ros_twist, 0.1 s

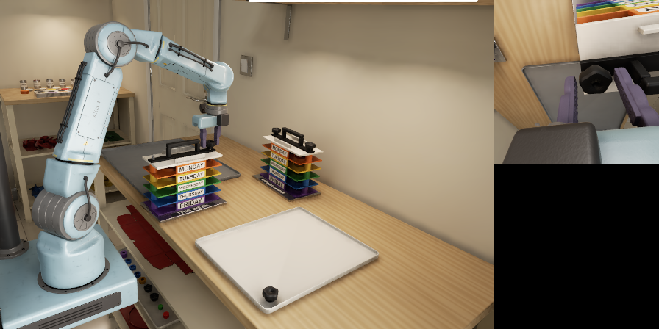R 519 77 190, -1 0 -100, -99 -12 1, 41. Base. Camera -85 -870 546, 57 74 -36, 80 -59 6

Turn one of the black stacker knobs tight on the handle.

twist: {linear: {x: -0.023, y: 0.038, z: 0.005}, angular: {x: 0.05, y: -0.01, z: 2.05}}
gripper: {position: 0.041}
cmd_vel: {linear: {x: 0.000, y: 0.000}, angular: {z: 0.00}}
